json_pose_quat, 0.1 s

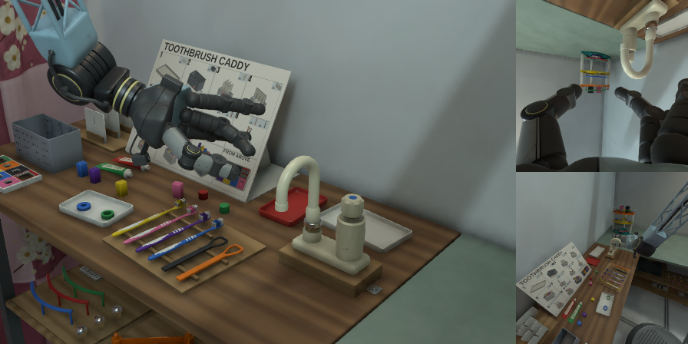R 683 -192 263, 70 -58 -41, 64 77 0, 58, tips 0 -48 176, 30 125 157, 0 33 178, -30 125 157. Camera 347 -1058 683, 36 83 -44, 92 -40 0
{"arm": {"position": [0.683, -0.192, 0.263], "rotation": [0.511, 0.285, 0.791, -0.181], "gripper": 0.058, "thumb": [0.000, -0.048, 0.176], "index": [0.030, 0.125, 0.157], "middle": [0.000, 0.033, 0.178], "ring": [-0.030, 0.125, 0.157]}}

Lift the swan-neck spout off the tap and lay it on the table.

{"arm": {"position": [0.717, -0.160, 0.262], "rotation": [0.540, 0.319, 0.745, -0.229], "gripper": 0.046, "thumb": [0.000, -0.037, 0.176], "index": [0.030, 0.124, 0.157], "middle": [0.000, 0.031, 0.178], "ring": [-0.030, 0.124, 0.157]}}
